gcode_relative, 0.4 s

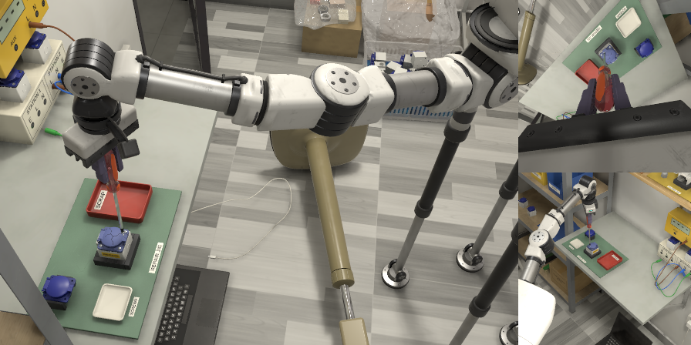R 941 0 278, 7 -2 -100, 81 59 4, 22. Base. Camera 883 662 1066, -18 -59 -79, -96 29 0

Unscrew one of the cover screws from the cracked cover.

G91 G1 X-0.8 Y-14.8 Z-9.8 A1.1 B0.9 C-21.7 S0.0
